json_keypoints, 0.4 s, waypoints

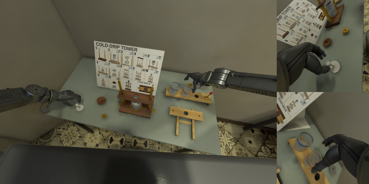R 514 -277 140, 0 1 -100, 97 26 0, 79, tips 12 -7 104, 20 85 105, 5 85 105, -8 33 56, -18 33 50. L 394 392 76, 0 -1 -100, -61 80 0, 30, tips 13 -18 104, 20 -61 105, 5 -61 105, -8 -34 56, -18 -33 50. Base. Head 3 59. Camera 121 3 680, 52 3 -85, 5 -100 0
{"right": {"points": [514.0, -277.4, 259.6, 466.3, -289.4, 139.6, 561.7, -263.6, 139.7], "thumb": [12.1, -6.7, 104.4], "index": [19.8, 84.7, 105.4], "middle": [5.4, 84.6, 105.2], "ring": [-8.5, 33.5, 55.8], "little": [-18.3, 32.6, 50.4]}, "left": {"points": [394.3, 393.0, 195.5, 378.5, 412.3, 75.5, 409.0, 372.3, 75.6], "thumb": [12.8, -18.1, 104.3], "index": [20.1, -61.1, 105.4], "middle": [5.2, -61.0, 105.3], "ring": [-8.3, -33.7, 55.7], "little": [-18.2, -32.9, 50.0]}, "base": [0.0, 0.0, 0.000], "head": [0.051, 1.021]}

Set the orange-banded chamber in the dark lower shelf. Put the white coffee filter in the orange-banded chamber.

{"right": {"points": [514.2, -284.0, 235.1, 466.8, -297.8, 115.2, 561.4, -270.7, 115.0], "thumb": [12.1, -6.8, 104.5], "middle": [5.4, 84.8, 105.2], "ring": [-8.5, 33.4, 55.8], "little": [-18.1, 32.5, 50.4]}, "left": {"points": [394.6, 393.3, 195.4, 378.8, 412.5, 75.3, 409.2, 372.4, 75.4], "thumb": [12.8, -18.3, 104.6], "index": [19.5, -61.3, 105.7], "middle": [5.2, -61.1, 105.3], "ring": [-8.3, -33.7, 55.5], "little": [-18.1, -33.0, 50.1]}, "base": [0.0, 0.1, 0.000], "head": [0.051, 1.020]}
